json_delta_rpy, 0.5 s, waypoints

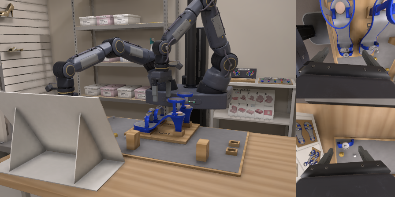R 678 -337 864, 0 0 -100, -99 -13 0, 82. L 387 -28 939, 0 0 -100, 99 -15 0, 110. Base. Camera 1524 409 1199, -89 -40 -22, -40 91 -2

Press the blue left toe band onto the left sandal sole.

{"right": {"position": {"x": 0.1, "y": -0.3, "z": -0.7}, "rotation": {"roll": 0.0, "pitch": -0.1, "yaw": 0.0}}, "left": {"position": {"x": 5.8, "y": 124.4, "z": 54.2}, "rotation": {"roll": 0.3, "pitch": 0.1, "yaw": -21.0}}, "base": {"forward": 0.1, "left": -0.2, "turn_left": 0.0}}
